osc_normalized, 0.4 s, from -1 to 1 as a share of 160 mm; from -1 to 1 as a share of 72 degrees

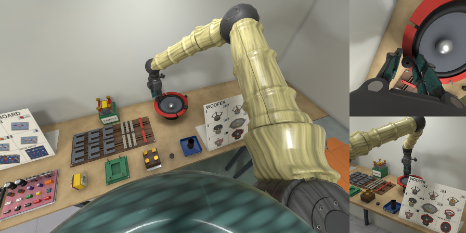R 854 -151 133, 0 -1 -100, -97 -25 0, 36. Base. Head -19 52. Camera 122 -25 848, 58 -20 -79, -33 -94 0

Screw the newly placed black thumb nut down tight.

[-0.001, 0.002, -0.004, 0.004, 0.000, -0.274, 0.65, 0.000, 0.000, 0.000, 0.000, 0.000]
